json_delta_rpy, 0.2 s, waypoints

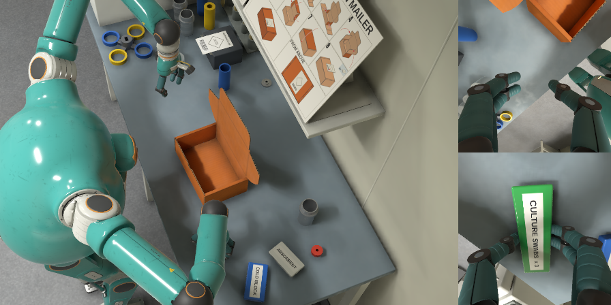R 328 -285 16, -1 0 -100, 82 -57 -1, 44, tips 0 -30 145, 12 31 146, -12 31 146. L 360 195 197, -1 0 -100, -76 -65 0, 45, tips 0 31 145, 12 -30 146, -12 -30 146. Base. Camera 71 -927 1662, 22 48 -85, 94 -35 4

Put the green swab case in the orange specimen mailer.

{"right": {"position": {"x": 0.9, "y": 2.1, "z": 27.0}, "rotation": {"roll": 0.1, "pitch": 0.1, "yaw": 0.1}, "grip": 0.23, "thumb": {"thumb_x": 0.0, "thumb_y": 26.6, "thumb_z": -8.9}, "index": {"index_x": 0.0, "index_y": -22.6, "index_z": -5.9}, "middle": {"middle_x": 0.0, "middle_y": -22.6, "middle_z": -5.8}}, "left": {"thumb": {"thumb_x": 0.0, "thumb_y": 0.9, "thumb_z": -0.1}, "index": {"index_x": 0.0, "index_y": 0.7, "index_z": -0.1}, "middle": {"middle_x": 0.0, "middle_y": 0.7, "middle_z": -0.1}}, "base": {"forward": 0.1, "left": 0.0, "turn_left": 0.0}}
